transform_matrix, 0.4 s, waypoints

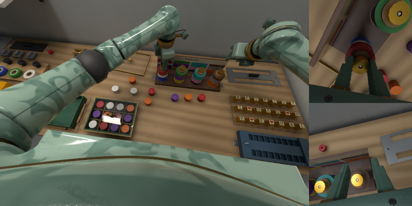R 568 -273 177, 57 1 -82, 1 -100 -1, 37. L 550 23 111, 0 0 -100, -94 -34 0, 25. Base. Camera 122 8 568, 43 6 -90, 14 -99 0
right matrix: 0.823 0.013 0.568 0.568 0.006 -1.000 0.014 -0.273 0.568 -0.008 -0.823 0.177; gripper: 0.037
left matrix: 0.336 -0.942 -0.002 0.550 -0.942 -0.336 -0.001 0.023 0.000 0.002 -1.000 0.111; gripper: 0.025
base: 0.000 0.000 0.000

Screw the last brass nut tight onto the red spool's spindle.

right matrix: 0.823 0.013 0.568 0.567 0.006 -1.000 0.014 -0.273 0.569 -0.008 -0.823 0.177
left matrix: 0.342 -0.940 -0.003 0.549 -0.940 -0.342 -0.001 0.024 0.000 0.003 -1.000 0.112; gripper: 0.040
